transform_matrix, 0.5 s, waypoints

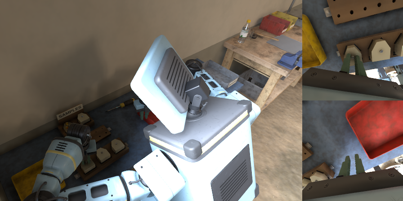R 421 -35 98, 0 0 -100, -30 -95 0, 15. L 390 341 73, 0 0 -100, -43 -90 0, 15. Base. Camera -166 515 973, 52 -52 -68, -66 -75 7
right matrix: 0.953 -0.304 -0.004 0.421 -0.304 -0.953 0.005 -0.035 -0.005 -0.004 -1.000 0.098; gripper: 0.015
left matrix: 0.903 -0.431 -0.005 0.390 -0.431 -0.903 0.002 0.341 -0.005 0.000 -1.000 0.073; gripper: 0.015
base: 0.000 0.000 0.000

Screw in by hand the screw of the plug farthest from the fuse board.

left matrix: 0.794 0.608 -0.004 0.390 0.608 -0.794 -0.002 0.341 -0.004 0.000 -1.000 0.074
